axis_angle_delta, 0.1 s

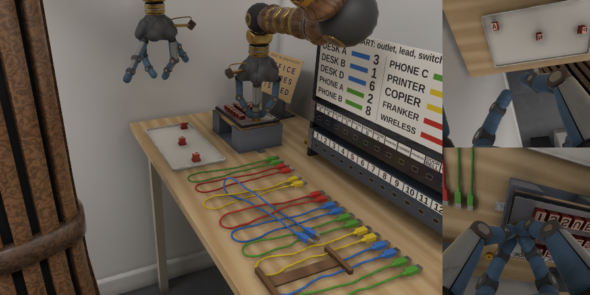R 626 4 120, 3 3 -100, 78 63 4, 6, tips 0 -12 178, 14 -3 179, 3 14 179, -14 2 179. L 452 263 225, 0 0 -100, 28 -96 0, 22, tips 0 21 179, 146 0 158, 0 -21 179, -146 0 157. Camera -273 -792 550, 62 66 -42, 73 -69 0

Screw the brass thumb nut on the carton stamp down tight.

right position: 0.0 -0.1 -0.6; rotation: -0.03 0.00 -1.00 26.0; gripper: 0.0; thumb: 0.0 1.3 -0.8; index: -2.3 0.3 -1.5; middle: -0.3 -2.3 -1.5; ring: 2.3 -0.2 -1.5
left position: 0.0 0.0 0.0; gripper: 2.2; thumb: 0.0 -0.1 -0.1; index: 0.0 0.0 0.0; middle: 0.0 0.0 0.0; ring: 0.1 0.0 0.0
